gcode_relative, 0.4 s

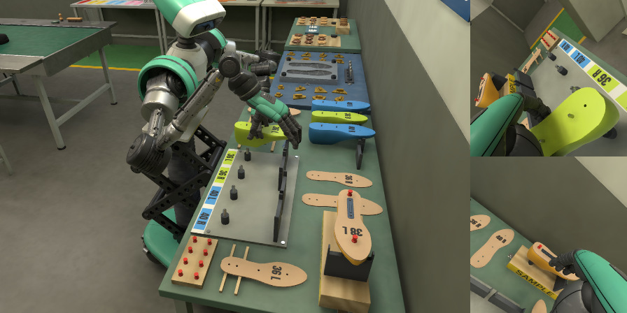R 429 -430 332, 0 0 -100, 100 0 0, 96, tips 15 -12 123, 21 106 124, 4 106 125, -13 107 122, -28 104 102. L 342 -86 148, 17 1 -99, 0 100 1, 53, tips 14 -10 124, 24 -77 125, 7 -80 125, -10 -43 56, -22 -42 51. Base. Camera 522 -1203 802, -20 80 -56, 97 23 -3

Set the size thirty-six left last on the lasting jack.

T2 G91 G1 X1.9 Y-1.7 Z-2.2 A-0.6 B-3.3 C0.8 S38.9
